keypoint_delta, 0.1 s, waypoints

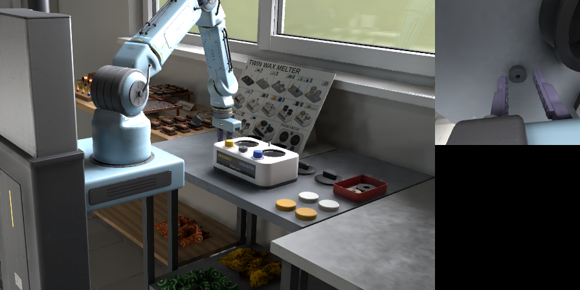R 24 527 1755, 0 100 1, 63 1 -78, 35. Base. Camera 556, 1 29 96, 100 -2 0

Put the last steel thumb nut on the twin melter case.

R501512498501501499501500499 B500500500
